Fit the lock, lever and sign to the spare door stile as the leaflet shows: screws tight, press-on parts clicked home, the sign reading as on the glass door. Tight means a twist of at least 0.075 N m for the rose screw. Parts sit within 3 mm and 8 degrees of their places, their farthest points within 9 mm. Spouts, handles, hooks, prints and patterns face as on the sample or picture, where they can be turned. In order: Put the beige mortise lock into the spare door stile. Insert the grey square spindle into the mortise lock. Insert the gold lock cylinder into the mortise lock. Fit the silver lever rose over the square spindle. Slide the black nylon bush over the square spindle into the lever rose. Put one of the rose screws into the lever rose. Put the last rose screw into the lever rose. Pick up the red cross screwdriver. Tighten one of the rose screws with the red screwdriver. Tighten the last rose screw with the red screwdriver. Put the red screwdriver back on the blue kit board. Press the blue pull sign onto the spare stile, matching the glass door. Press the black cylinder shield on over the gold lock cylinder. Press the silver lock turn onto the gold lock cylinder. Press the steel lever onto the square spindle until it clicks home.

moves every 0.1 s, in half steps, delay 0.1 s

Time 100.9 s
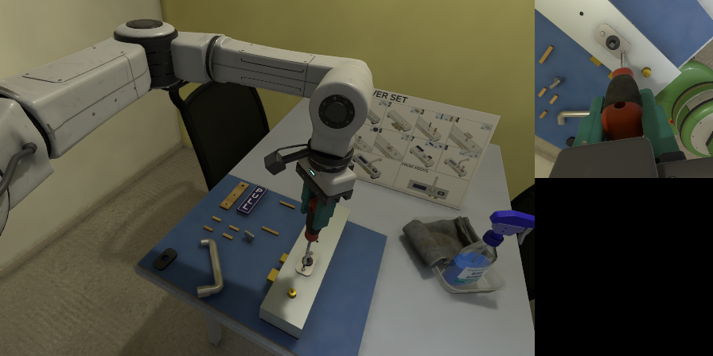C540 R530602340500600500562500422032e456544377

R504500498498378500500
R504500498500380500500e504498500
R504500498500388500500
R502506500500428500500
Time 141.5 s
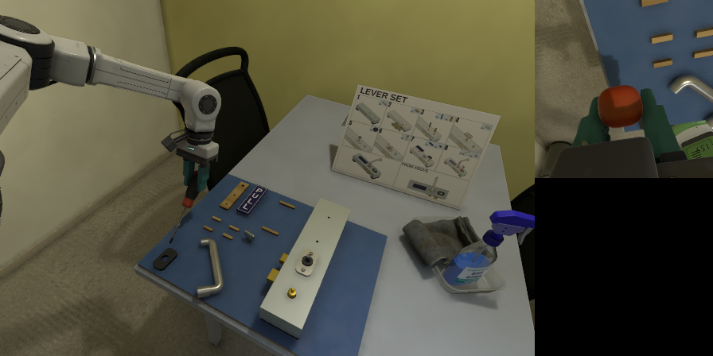C540 R463640398491598482589500454033e403548374

R521582541525500486500e504546498
R518576533523500488500e504546496
R512570523519500491500e504542496
R509554513514500493500e506530498
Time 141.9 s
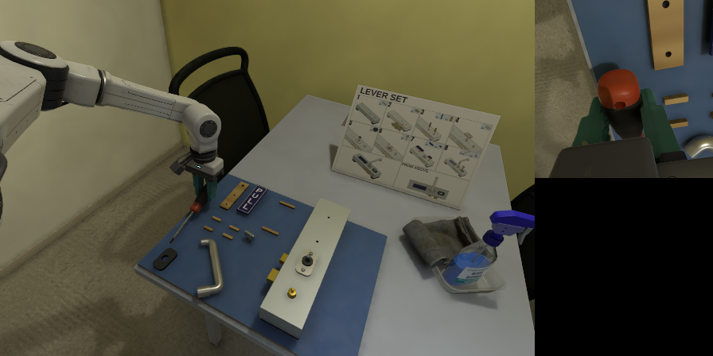C540 R467656405498600496589500454033e404557373

R505540508508502495510
R502522504
hold
hold
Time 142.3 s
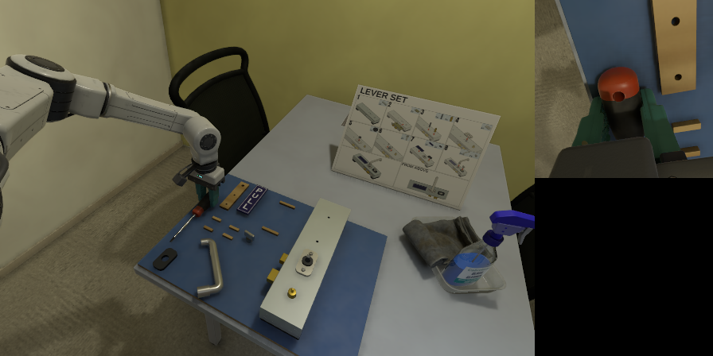C540 R468662406500600499589500454043e405561373

hold
hold
R500494500
R500478500
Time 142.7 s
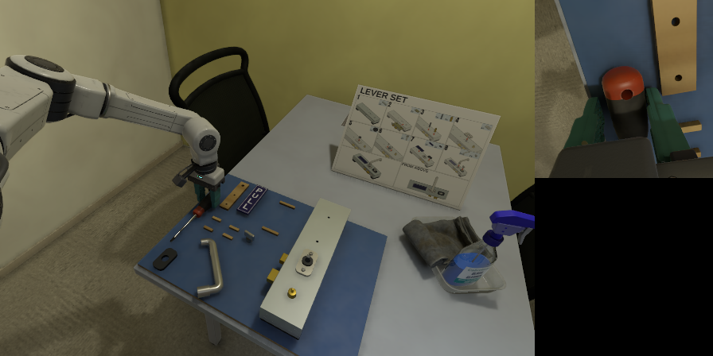C540 R468662406500600500589500454043e405561373

R504458502
R522442502
R547438507500498500510e531462516
R581460510
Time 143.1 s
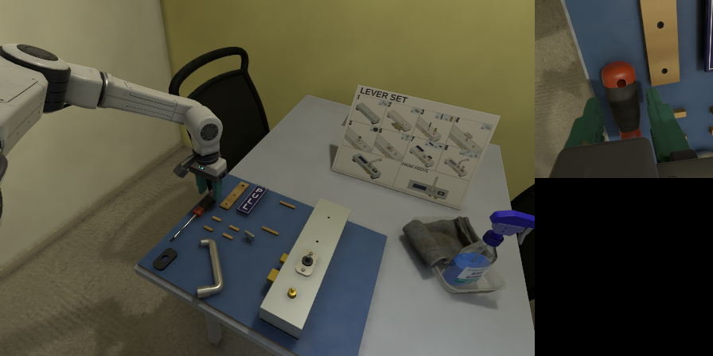C540 R473651407500600500589500454043e407554375

R603490515
R609510514
R601514515e601522511
R579512511
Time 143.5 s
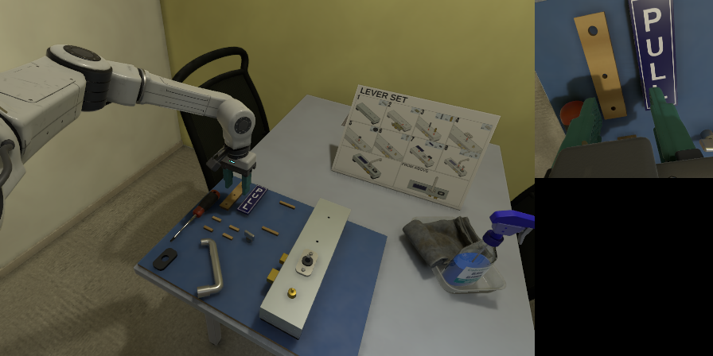C540 R494651410500600499589500454053e427558378

R553506508
R524502504
hold
R502500500
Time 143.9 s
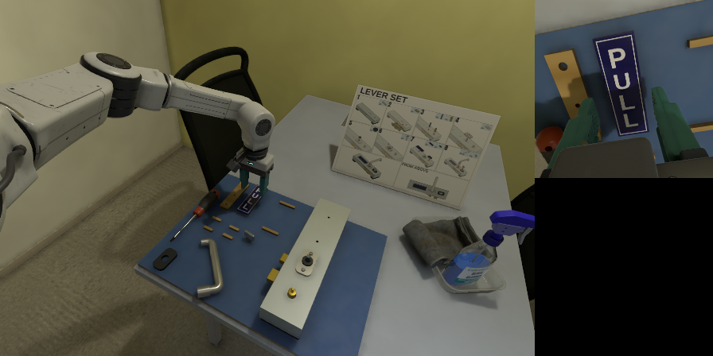C540 R502652411500600500589500454053e434560378

hold
R500502498
R498512496
R498524496
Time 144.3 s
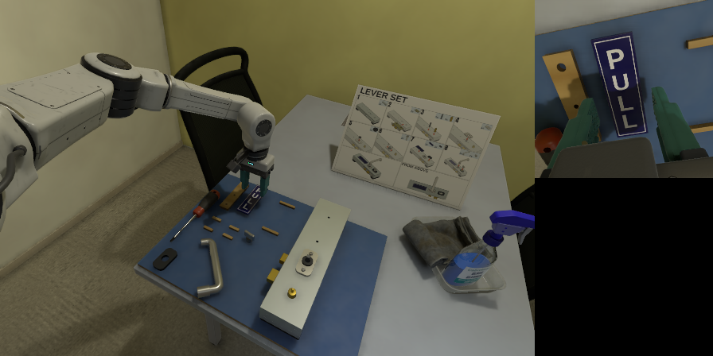C540 R502653411500600500589500454053e434560378

R498528496
R498526496
R498526498
R500522500500500500460
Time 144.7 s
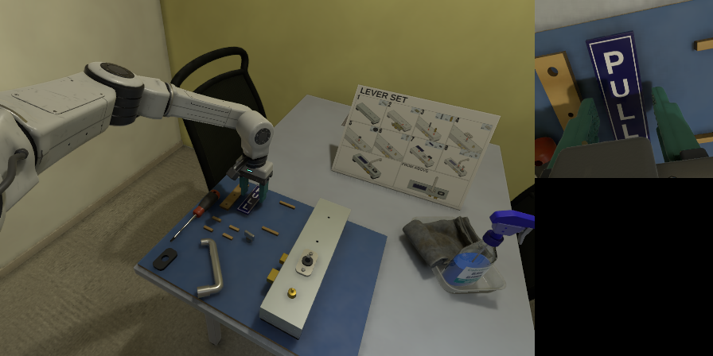C540 R501659410500600500589500454053e435564377

R500512498500500500460
R500504500500500500460
hold
R500498500500500500460
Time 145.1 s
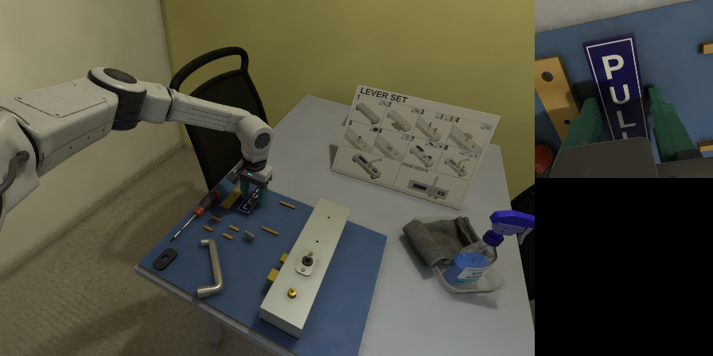C540 R501661410500600500589500454041e435566377

R500498498500500500460
R502496498
R509488491
R523478482e512478505
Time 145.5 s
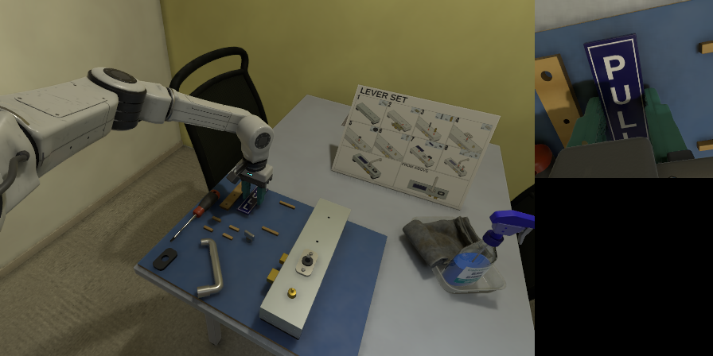C540 R502660410500600500589500454040e435565377

R546470463
R566464445
R580460434
R583458432
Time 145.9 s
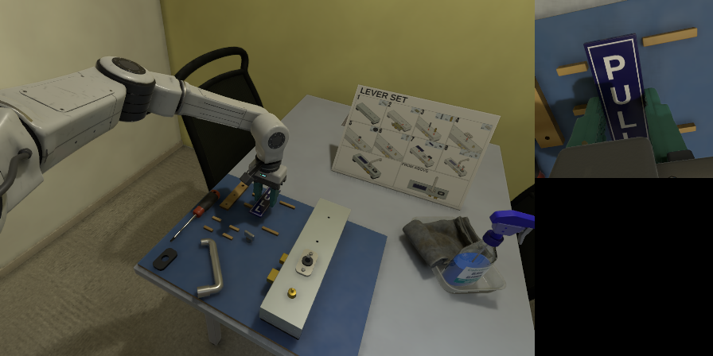C540 R517652397500600500589500454040e443560378

R583458432e562474496
R583458430e568470493
R585458430
R583460430
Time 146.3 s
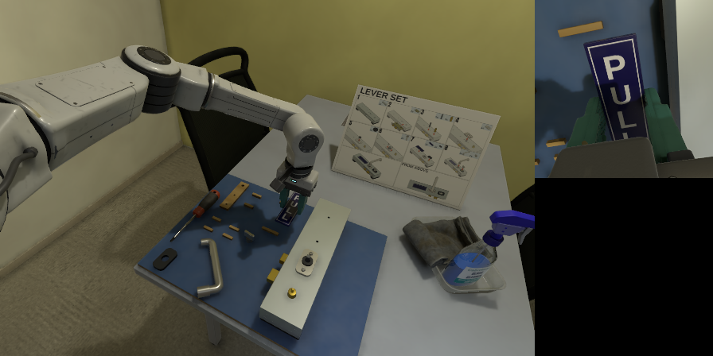C540 R533644384500600500589500454040e456554376

R578466436
R570478443
R545504461e547502483
R521524481
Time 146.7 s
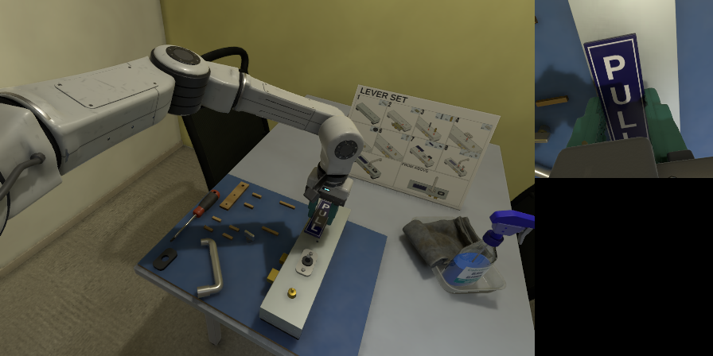C540 R547640372500600500589500454040e469553372

R506522496
hold
hold
hold
R500508500
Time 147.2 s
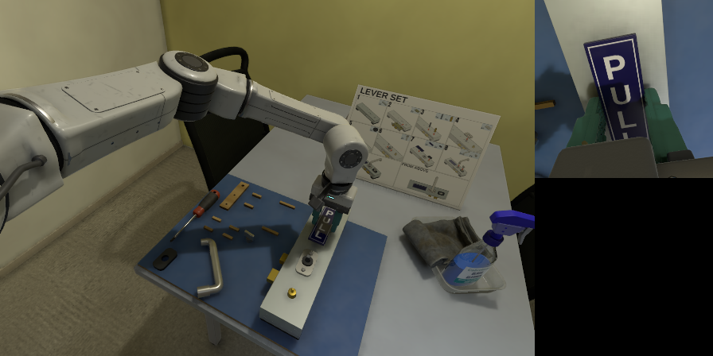C540 R548643372500600500589500454040e470555371

R500518500
R500526500
R500526500
R500528498
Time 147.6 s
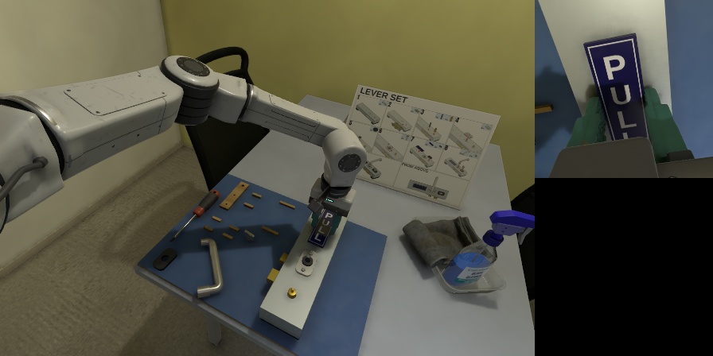C540 R548647372500600500589500454040e471558371

R500532498
R500534498
R498532498
R498524498
R498514498
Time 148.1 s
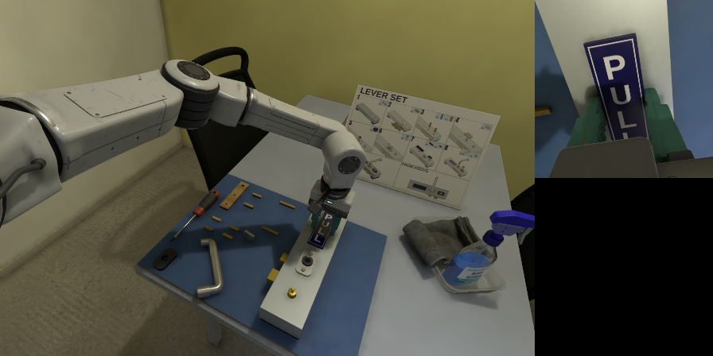C540 R548647372500600500589500454040e471558370

R500504498
R500494498e502490502
hold
R500492498
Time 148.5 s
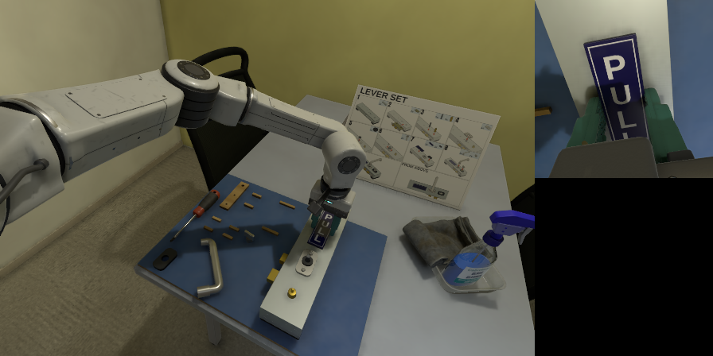C540 R548647372500600500589500454040e471557371

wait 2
R500496498
R502498500500500500510
R502500500500500500508
hold
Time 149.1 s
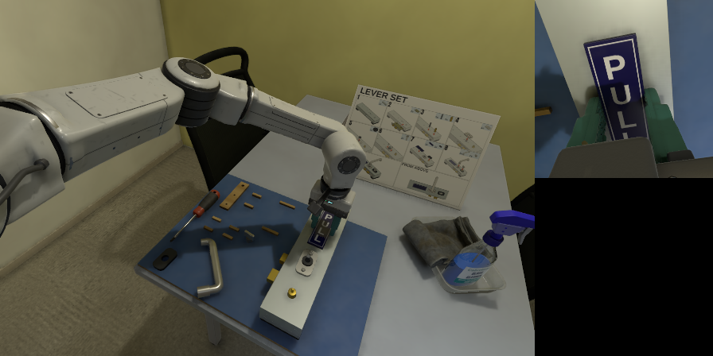C540 R548647372500600500589500454040e471557371

hold
R498494500
R494478504500508500500
R487466511500520500525
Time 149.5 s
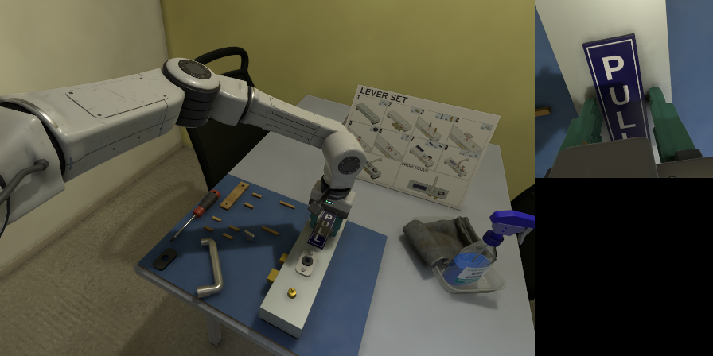C540 R547645372500600500588500452048e470557371

R468476526500550500500
R447496542500580500500e453492519
R435508549500594500500e441500518
R433510549500598500500e439502516
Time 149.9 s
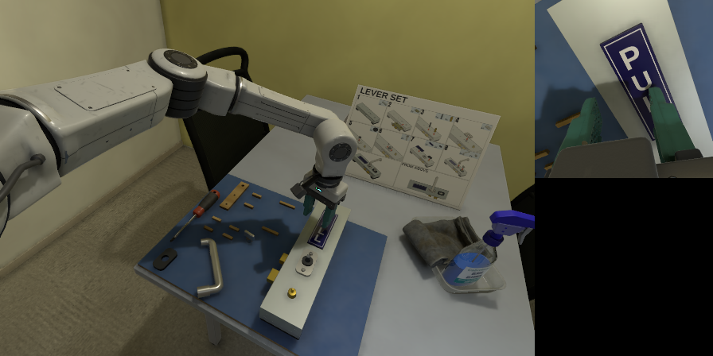C540 R539643379500600500561500421048e461555375

R425514541500600500500e437502516
R414516532500596500500e423502515
R399512513500584500500e409494514
R385512492502568500500e399486511
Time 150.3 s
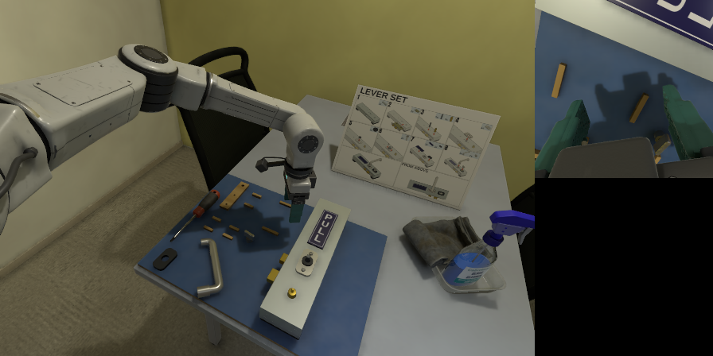C540 R519646387500600499488499401073e444554378

R382512468502546500500
R387508454500526502500
R390508446498514502500e403482493
R390508444500510500500e405480487
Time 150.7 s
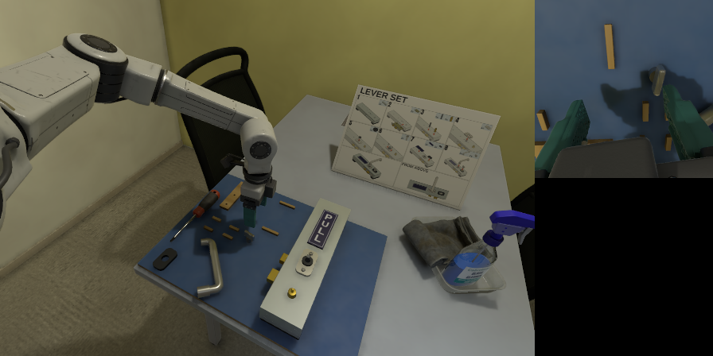C540 R498648380500600500465500406073e422551378

R390508442500510500500e409478482
R390508442500510500500
R390508444498510502500
R390506444498510502500e411482466
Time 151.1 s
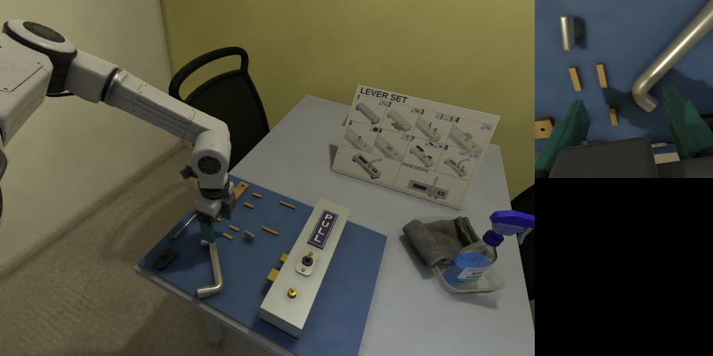C540 R474650368501600501458501409073e401547373

R394506445500510502500e419474466
R404508449500508500500
R433516465498506500500
R463522481498504500500
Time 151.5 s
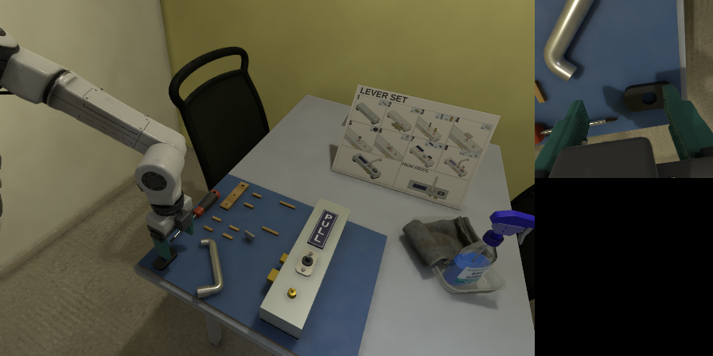C540 R452651357500600500452500412073e385544366

R485516491
R496506496
hold
hold
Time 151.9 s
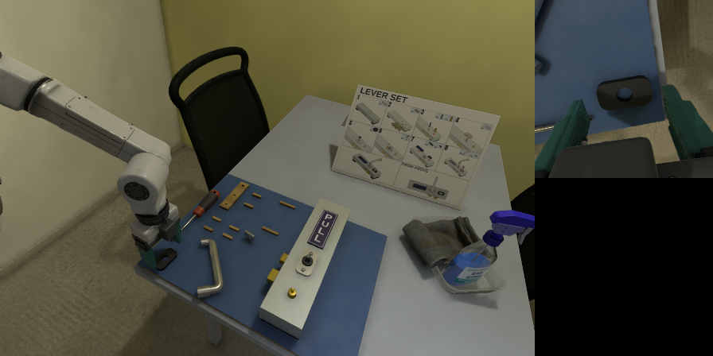C540 R449654355500600500451500413073e384545365

R496512502
R494526504
R494530504
R496526502
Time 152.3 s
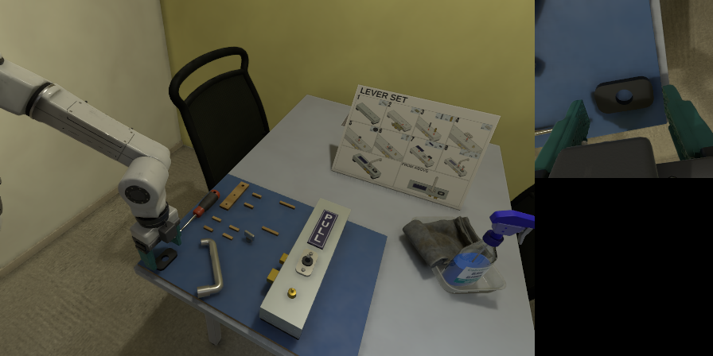C540 R448659356500600500451500413073e384548365

R498524500
R500522500502500500460
R500514498500500500460
R500504500500500500460
